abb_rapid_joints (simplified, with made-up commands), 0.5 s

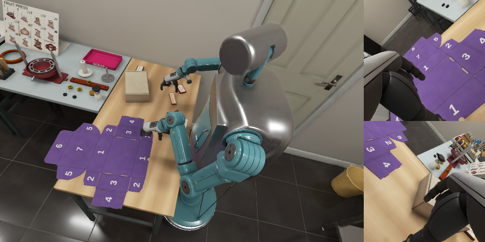R joints -44 51 23 127 42 -48 16, 297 -408 183, 1 0 -100, 100 6 1, 56, tips 15 -4 125, 15 90 125, 6 44 74. L joints 17 2 -58 115 -17 -98 50, 347 -22 200, 0 0 -100, -100 6 0, 57, tips 15 4 124, 15 -92 126, 6 -44 74. Torso joints 448. Base. Camera 283 551 1070, -8 -63 -77, -98 -8 16
T_ROB_R: MoveAbsJ [-44.0,51.1,23.1,126.8,41.7,-47.6,16.5], v10, fine, tool0;
T_ROB_R: g_MoveTo 56.1;
T_ROB_R: Set_thumb [15.3,-4.1,124.8];
T_ROB_R: Set_index [15.2,90.4,125.1];
T_ROB_R: Set_middle [6.0,43.6,74.0];
T_ROB_L: MoveAbsJ [17.1,2.0,-57.6,114.5,-16.5,-98.2,50.3], v10, fine, tool0;
T_ROB_L: g_MoveTo 56.8;
T_ROB_L: Set_thumb [15.4,3.9,124.3];
T_ROB_L: Set_index [15.5,-92.0,126.2];
T_ROB_L: Set_middle [5.9,-43.8,74.0];
Set_torso [448.3];
Set_base [0.0,0.0,0.0];

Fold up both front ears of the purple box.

T_ROB_R: MoveAbsJ [-41.2,65.1,16.2,126.1,57.3,-38.7,2.4], v150, fine, tool0;
T_ROB_R: g_MoveTo 25.7;
T_ROB_R: Set_thumb [15.6,17.0,106.4];
T_ROB_R: Set_index [16.6,69.3,107.6];
T_ROB_R: Set_middle [6.1,43.6,73.9];
T_ROB_L: MoveAbsJ [18.3,18.9,-50.3,125.8,6.0,-85.9,33.6], v150, fine, tool0;
T_ROB_L: g_MoveTo 27.4;
T_ROB_L: Set_thumb [16.6,-17.2,106.7];
T_ROB_L: Set_index [16.6,-72.8,107.7];
T_ROB_L: Set_middle [5.8,-43.7,73.8];
Set_base [-0.1,-0.1,0.0];
